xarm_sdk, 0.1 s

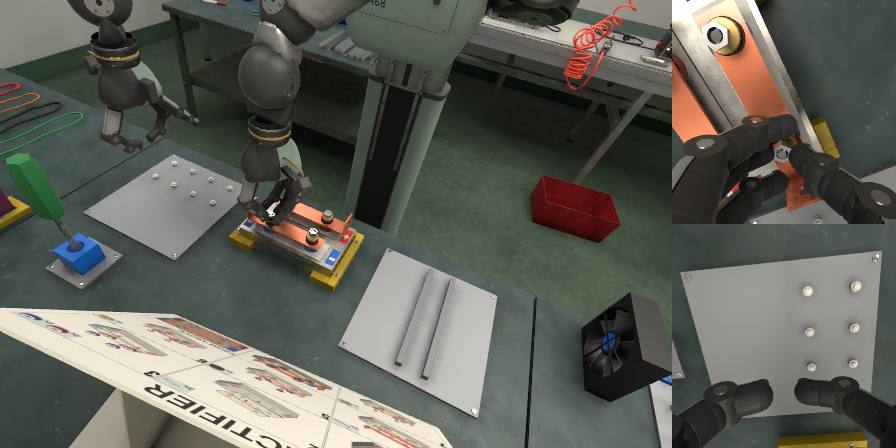R 554 -304 127, 1 0 -100, -100 1 -1, 13, tips 0 -16 129, 23 102 129, 0 14 130, -23 101 130. L 542 -47 88, 2 0 -100, 87 -49 2, 9, tips 0 13 145, 23 -1 144, 0 -14 147, -23 -3 144. Base. Camera 903 200 517, -66 -23 -72, -44 89 12
right.set_servo_cartesian([554.0, -303.8, 126.6, -179.5, 0.0, -90.8])
right.set_gripper_position(86)
right.move_thumb(0.0, -16.2, 129.1)
right.move_index(23.0, 102.4, 129.4)
right.move_middle(0.0, 14.3, 130.3)
right.move_ring(-23.0, 101.3, 130.4)
left.set_servo_cartesian([541.6, -46.9, 87.5, 178.9, -0.7, 60.9])
left.set_gripper_position(59)
left.move_thumb(0.0, 12.6, 144.9)
left.move_index(23.0, -0.6, 144.4)
left.move_middle(0.0, -13.9, 146.6)
left.move_ring(-23.0, -2.6, 144.5)
base.move(0.0, 0.0, 0.0)

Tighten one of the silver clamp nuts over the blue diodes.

right.set_servo_cartesian([553.8, -303.6, 126.6, -179.5, 0.0, -90.8])
right.move_thumb(0.0, -15.7, 128.2)
right.move_index(23.0, 102.3, 129.5)
right.move_middle(0.0, 14.4, 130.3)
right.move_ring(-23.0, 102.4, 129.5)
left.set_servo_cartesian([539.5, -47.2, 87.7, 179.0, -0.7, 32.3])
left.set_gripper_position(0)
left.move_thumb(0.0, 2.2, 140.4)
left.move_index(23.0, -0.9, 144.2)
left.move_middle(0.0, -7.1, 144.0)
left.move_ring(-23.0, -2.5, 144.5)
base.move(-0.1, 0.2, 0.0)
